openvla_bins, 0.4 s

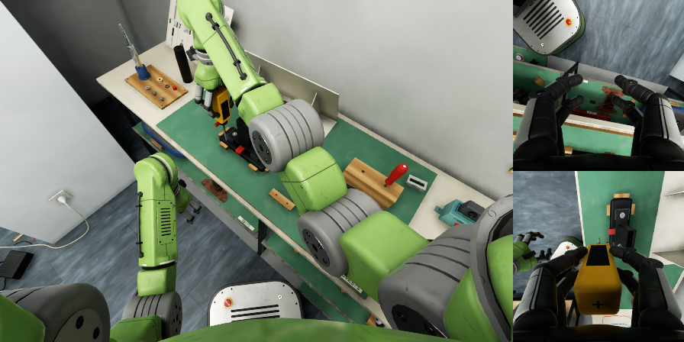R -106 -185 680, 0 51 86, 67 -64 38, 30, tips 19 -23 146, 18 24 146, -18 26 146, -18 -25 146. L -235 129 778, 0 50 86, -89 -40 23, 46, tips 18 31 147, 18 -31 147, -18 -31 147, -18 31 146. Base. Camera 816, 0 -50 -86

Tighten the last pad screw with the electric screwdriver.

155 147 134 128 128 128 31 128 128 128 128 128 128 128 128 128 128 128 128 128 128 128 128 128 128 93 128 128 128 128 128 128 128 128 128 128 128 128 128 128 128
